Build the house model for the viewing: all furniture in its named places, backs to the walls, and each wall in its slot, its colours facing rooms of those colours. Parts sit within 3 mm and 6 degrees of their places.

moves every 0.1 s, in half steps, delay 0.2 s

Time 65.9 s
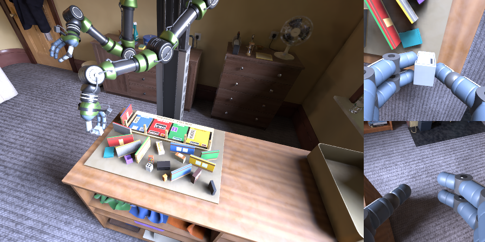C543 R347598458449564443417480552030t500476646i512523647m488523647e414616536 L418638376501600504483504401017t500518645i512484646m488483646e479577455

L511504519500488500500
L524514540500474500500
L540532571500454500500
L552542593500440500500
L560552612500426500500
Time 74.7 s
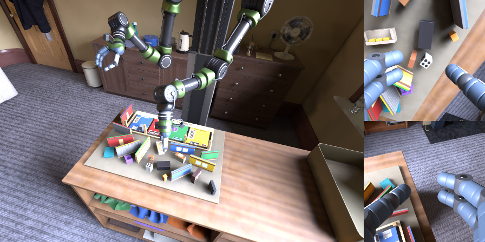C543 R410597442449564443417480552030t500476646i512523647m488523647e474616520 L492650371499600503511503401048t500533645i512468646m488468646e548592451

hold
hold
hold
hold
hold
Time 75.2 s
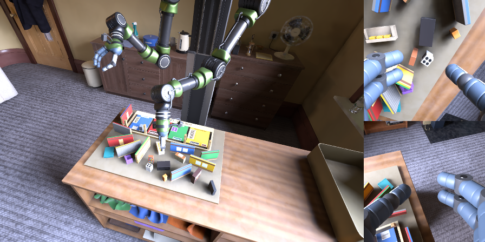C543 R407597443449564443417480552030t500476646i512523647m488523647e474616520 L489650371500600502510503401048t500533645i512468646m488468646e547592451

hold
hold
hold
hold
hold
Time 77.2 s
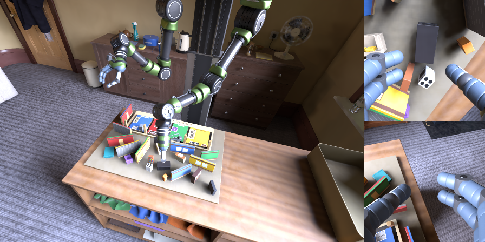C543 R408621443449564443417480552030t500476646i512523647m488523647e475637521 L490674371499600503510503401048t500533645i512468646m488468646e547614451

L503500503
hold
hold
hold
L506520500
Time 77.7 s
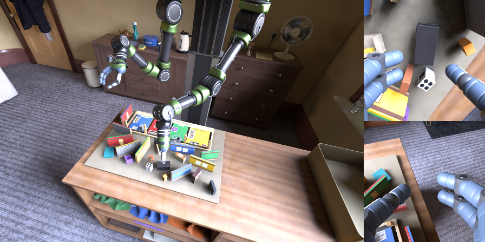C543 R408622443449564443417480552030t500476646i512523647m488523647e474641520 L490675371499600503511503401048t500533645i512468646m488468646e548617451

L506544500
L508570501500502500500
L507582502
L507576502
L504562502
L503538500
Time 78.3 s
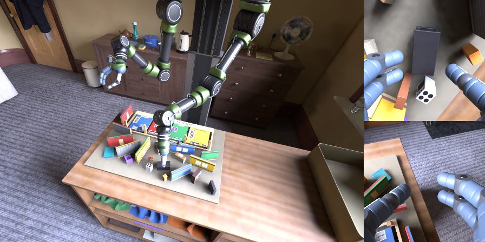C543 R408622443449564443417480552030t500476646i512523647m488523647e474641520 L491684371500600503510503401048t500533645i512468646m488468646e547617450

hold
hold
L503500503t500496500i500504500m500504500
Lt500489500i500512500m500512500
Lt500489500
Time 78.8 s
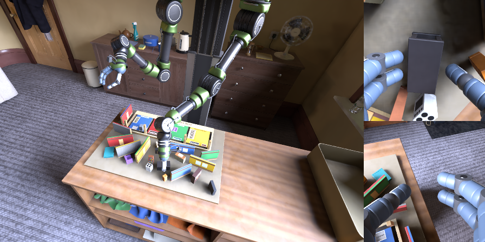C543 R408622443449564443417480552030t500476646i512523647m488523647e474641520 L491693371500600503510503400048t500533645i512468646m488468646e546615449

Lt500499500i500501500m500501500
Lt500497499i500502499m500502499
Lt500492497i500505498m500505498
Lt500489497i500508498m500508498
L503488500
L503476500i500508498m500508498
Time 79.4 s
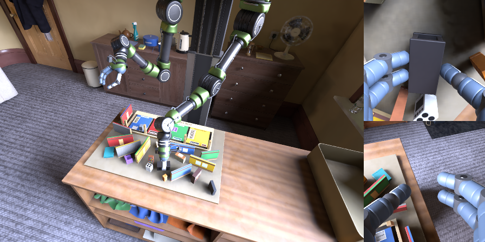C543 R408622443449564443417480552030t500476646i512523647m488523647e474641520 L491693371500600503510503400033t500525645i512475646m488475646e546615449

L503464500
L503458503
L503468503
L501480502
hold
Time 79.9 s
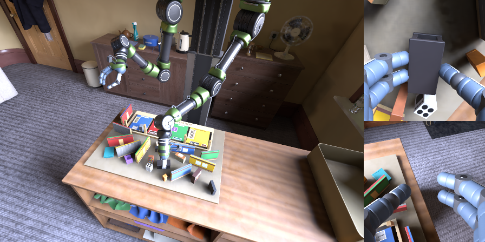C543 R408622443449564443417480552030t500476646i512523647m488523647e474641520 L491689371500600503510503400032t500524644i512476646m488476646e547617450

hold
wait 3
L503496503
hold
hold
L504498502
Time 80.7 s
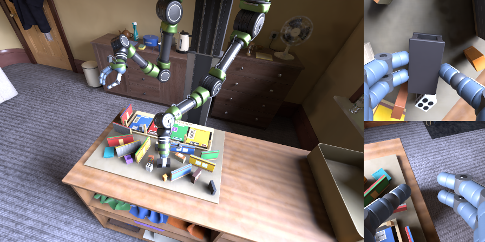C543 R408622443449564443417480552030t500476646i512523647m488523647e474641520 L491686371500600503510503400032t500524644i512476646m488476646e547617450

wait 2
L503472503
L502444506
L499408520501502502500
L497392542503506500500
L490404583503510500500
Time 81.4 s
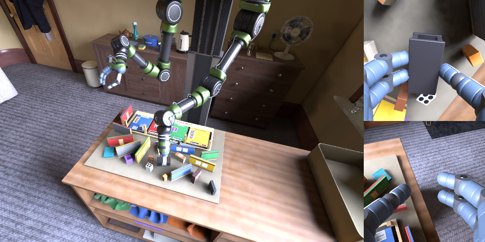C543 R408622443449564443417480552030t500476646i512523647m488523647e474641520 L491681371500600502510502400032t500524644i512476646m488476646e548618451

L483432624502516499500
L478466654502518499500
L477486669502522499500
L477498671503522500500
L477502671503522500500
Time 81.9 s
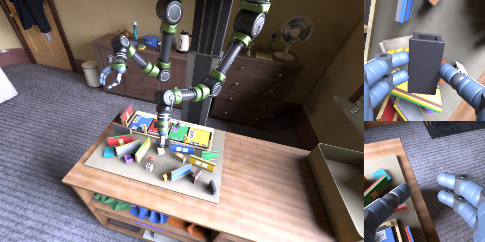C543 R408622443449564443417480552030t500476646i512523647m488523647e474641520 L488666391500600503501503400032t500524644i512476646m488476646e551625461

L477504671503522500500
L477508671503522500500
L477520669503522500500
L479538659503520500500
L483570624503516500500
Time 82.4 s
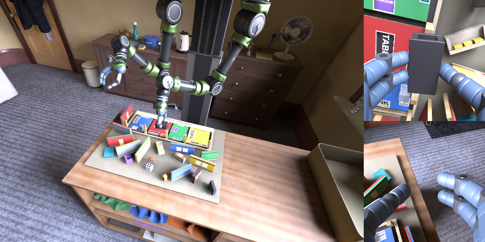C543 R408622443449564443417480552030t500476646i512523647m488523647e474641520 L482667425500600504485504401032t500524644i512476646m488476646e558634478

L490594583
L496598544502506499500
L500582518
L502552506
hold
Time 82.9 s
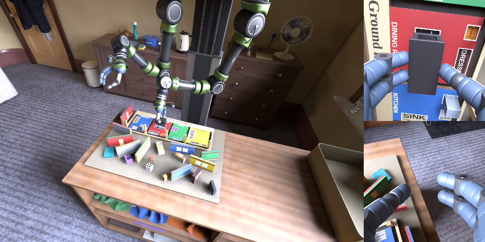C543 R408622443449564443417480552030t500476646i512523647m488523647e474641520 L479682445502600505477505403032t500524644i512476646m488476646e564637488

hold
L501500502500500503500
hold
hold
hold
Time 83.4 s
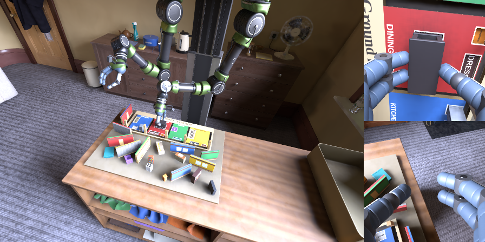C543 R408622443449564443417480552030t500476646i512523647m488523647e474641520 L479687446501600505476505403032t500524644i512476646m488476646e565637488

L503502500497500500500
L500506500
L500510500
L501510502498500501500
L501510502
L503510500
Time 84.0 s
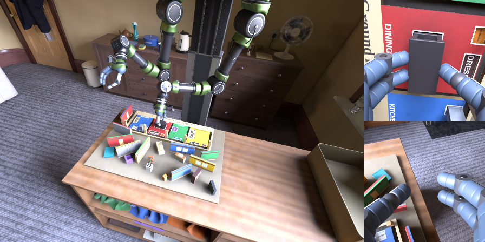C543 R408622443449564443417480552030t500476646i512523647m488523647e474641520 L479688446501600504476504403032t500524644i512476646m488476646e565638488

hold
L503504500
hold
hold
hold
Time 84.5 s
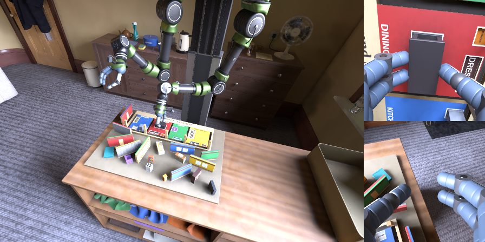C543 R408622443449564443417480552030t500476646i512523647m488523647e474641520 L479690445500600503476503403032t500524644i512476646m488476646e565638488

Lt500494499i500506499m500506499
Lt500498500i500502500m500502500
Lt500501500i500499500m500499500
Lt500502500i500498500m500498500
Lt500503500i500496500m500496500
hold
Lt500502500
Lt500502500i500498500
L501494502t500502500m500499500
L503476500500498500500t500502500m500499500
L503456495500496500500t500505500i500496500m500496500
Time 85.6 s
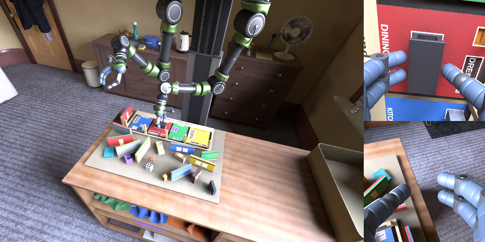C543 R408622443449564443417480552030t500476646i512523647m488523647e474641520 L479690445500600504476504403040t500529645i512471646m488471646e565638488

L506434471500488503500t500513500i500488500m500487500
L508424442500480506500t500520500i500480500m500480500
L511426406499468511500t500521500i500479500m500479500
L514438379499460514500t500514500
L518456362498450515500
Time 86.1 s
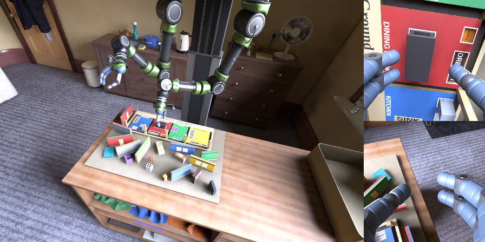C543 R408622443449564443417480552030t500476646i512523647m488523647e474641520 L480682442499600504481503402063t500541645i512461647m488461647e564637487

L518468357498446515500
L518482362498448515500
L517492376496454514500
L514508403496466511500
L512520434495476507500
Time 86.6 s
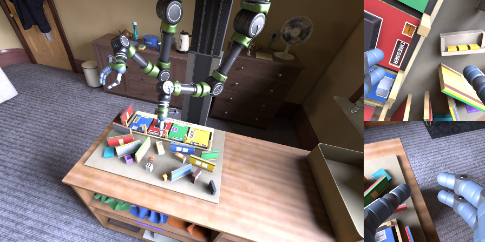C543 R408622443449564443417480552030t500476646i512523647m488523647e474641520 L482673415488599501513503401091t500555645i512447647m488447647e558634477

L507520465495486504500
hold
L502504496
hold
hold
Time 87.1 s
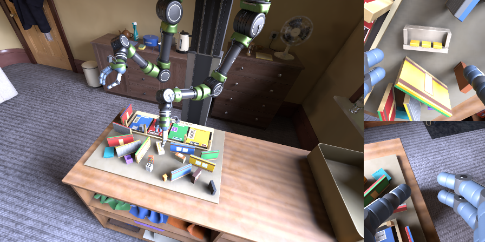C543 R408622443449564443417480552030t500476646i512523647m488523647e474641520 L484675402483599496530502405091t500555645i512446647m488447647e557631472

hold
L501524502
L501550502501500502500
L504580502
L504592502
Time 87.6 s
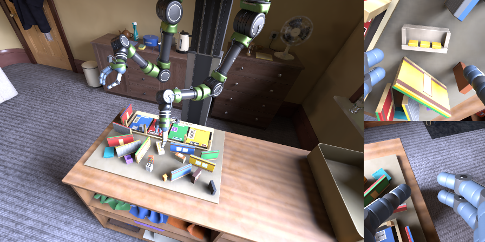C543 R408622443449564443417480552030t500476646i512523647m488523647e474641520 L483677401483598496530501405091t500555645i512446647m488447647e557631472

L504588502
L504574502
L503546500
hold
L501506502
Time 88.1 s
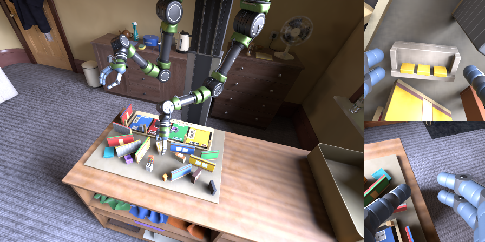C543 R408622443449564443417480552030t500476646i512523647m488523647e474641520 L484694401483598497530502405091t500555645i512446647m488447647e557632472

Lt500495500i500504500m500504500
Lt500488500i500512500m500512500
Lt500493500i500506500m500506500
Lt500496500i500503500m500503500
Lt500493500i500505500m500505500
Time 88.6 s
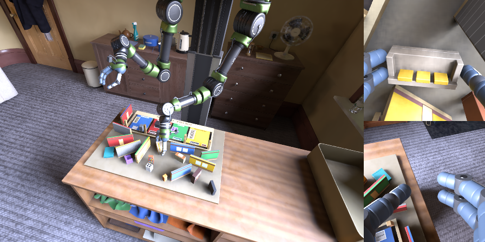C543 R408622443449564443417480552030t500476646i512523647m488523647e474641520 L484696401483598496530502405078t500548645i512453647m488453647e557632472

Lt500488500i500508500m500509500
L501496502
L501488502t500488499i500510500m500511500
L501476502i500511500
L503464500
L503460500
L503468500
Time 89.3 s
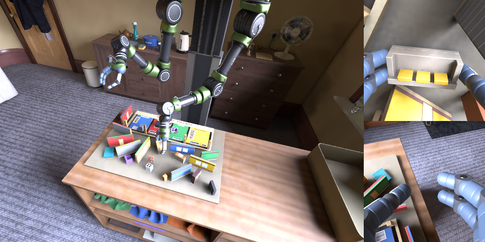C543 R408622443449564443417480552030t500476646i512523647m488523647e474641520 L484694401483598496530502405075t500546645i512454647m488454647e557632472

hold
hold
hold
hold
L501472502
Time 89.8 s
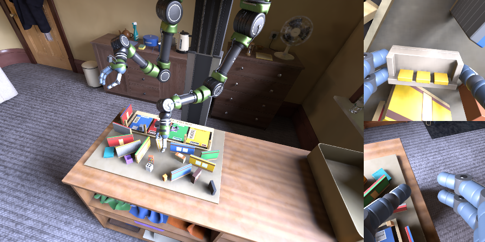C543 R408622443449564443417480552030t500476646i512523647m488523647e474641520 L484689401483598496530502405075t500546645i512454647m488454647e557632472

L504442502500502500500
L512406508500504500500
L526386517500508500500
L561396540500520500500
L598422563500530500500
L626456581501540502500
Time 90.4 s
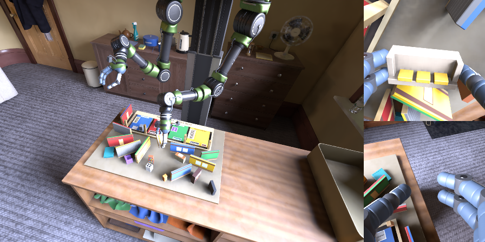C543 R408622443449564443417480552030t500476646i512523647m488523647e474641520 L485678402482598497529502404075t500546645i512454647m488454647e558632473

L643482591501546502500
L647496592501548502500
L645508594500548500500
L640524590500546500500
L629546584502542499500
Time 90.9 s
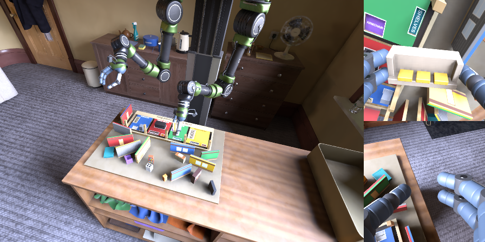C543 R408622443449564443417480552030t500476646i512523647m488523647e474641520 L505668415481598501506502400075t500546645i512454647m488454647e579640487

L596578562502530499500
R501498502 L561602540500520500500
L528602520
L511586509500504500500
L503552503
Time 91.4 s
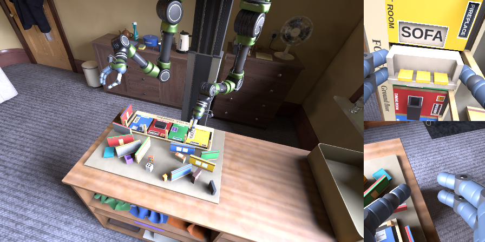C543 R408622443449564443417480552030t500476646i512523647m488523647e474641520 L530678432483598507477502403075t500546645i512454647m488454647e601640508

L501526502
hold
hold
hold
hold
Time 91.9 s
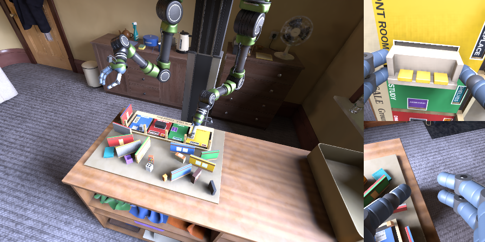C543 R408622443449564443417480552030t500476646i512523647m488523647e474641520 L532690433483598507475503403075t500546645i512454647m488454647e603640510

hold
hold
L500500500
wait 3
L501502502
L503508500500498503500
L503510500
L503512500
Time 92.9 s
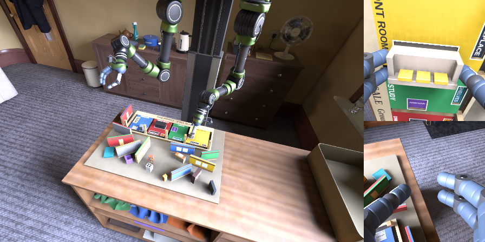C543 R408622443449564443417480552030t500476646i512523647m488523647e474641520 L532690432483598507475503403075t500546645i512454647m488454647e602640510

L501510502
L501510502
L501508502
hold
hold
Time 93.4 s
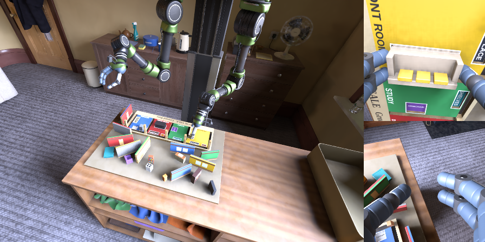C543 R408622443449564443417480552030t500476646i512523647m488523647e474641520 L532692432482598507476502403075t500546645i512454647m488454647e603640511

L501500502
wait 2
Lt500494500i500505500m500505500
Lt500501500i500501500m500501500
Lt500502500i500498500m500498500
Lt500503500i500497500m500497500
Lt500503500i500496500m500496500
Lt500505500i500495500m500495500
Li500497500m500497500
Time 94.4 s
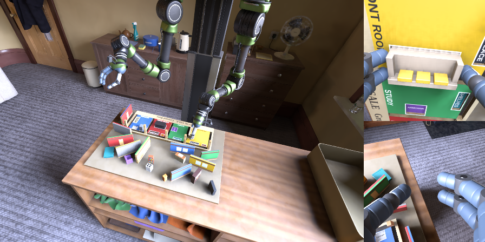C543 R408622443449564443417480552030t500476646i512523647m488523647e474641520 L532693432482598507476502403080t500549645i512452647m488451647e603640511

hold
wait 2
L501486502
L501460502
L505432482498490501500t500491500i500508500m500508500
L512410453500474503500t500487500i500512500m500512500
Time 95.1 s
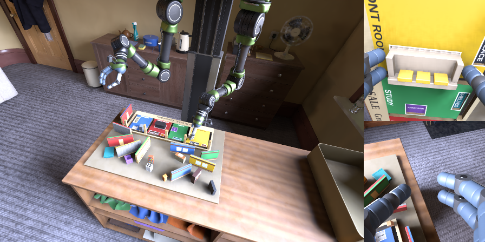C543 R408622443449564443417480552030t500476646i512523647m488523647e474641520 L532693432482598507476502403088t500553645i512448647m488448647e603640511

L521412415501454504500t500487500i500512500m500512500
L531428380502436506500t500488500i500512500m500512500
L537448357501422507500t500488500i500512500m500512500
L541462343501412507500t500488500i500512500m500512500
L541470340498406507500t500488500i500512500m500512500
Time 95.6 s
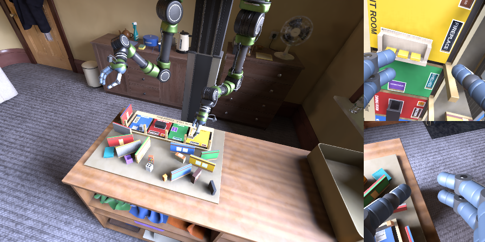C543 R408622443449564443417480552030t500476646i512523647m488523647e474641520 L533679424479598504491502400065t500541645i512459647m488459647e597641505

L542474338498404507500t500496500i500504500m500504500
L542474338495402507500t500496499i500504499m500504499
L541476337495402507500t500497500i500503500m500504500
L540474338492402507500t500496500i500505500m500505500
L538476337493404504500m500505500
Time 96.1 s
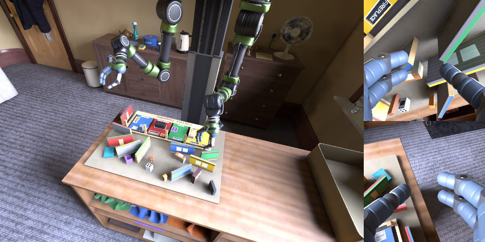C543 R408622443449564443417480552030t500476646i512523647m488523647e474641520 L542672389475596489556505417036t500526645i512473647m488473647e584640484

L538480342491408502500t500498499m500502499
L536490349491416502500t500493498i500505498m500505498
L532506372493430501500t500498500i500502500m500502500
L524524405494448502500t500496499i500504499m500504499
L517530443496468501500t500503501i500499501m500498501
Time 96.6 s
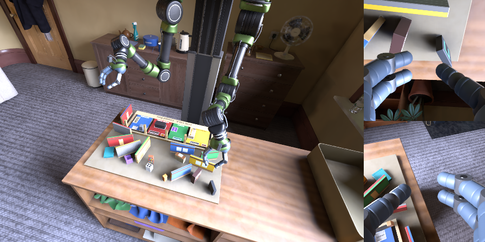C543 R408622443449564443417480552030t500476646i512523647m488523647e474641520 L549668356486595471595505469025t500521644i512479646m488479646e574630456

Lt500503501m500498501
hold
L501502502500498500500
hold
hold
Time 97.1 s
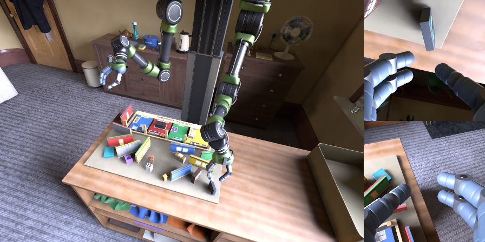C543 R408622443449564443417480552030t500476646i512523647m488523647e474641520 L553672343493594466600505492025t500521645i512480646m488479646e570623444

hold
L501494502492490509500
L501490502486476523500
L503492503476458539500
L504496505471442552500
